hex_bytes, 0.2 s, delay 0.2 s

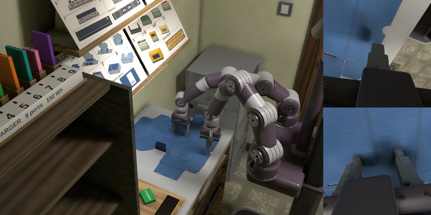R 95 1332 1539, 0 100 0, -88 0 47, 60. L 229 1292 1374, -2 100 0, 95 2 -30, 0. Base. Camera 1347, 0 60 80, 100 1 0

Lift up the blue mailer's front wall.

7FB7FE7FF8008008005D98AC86D8FE8028018ABFEF800800800
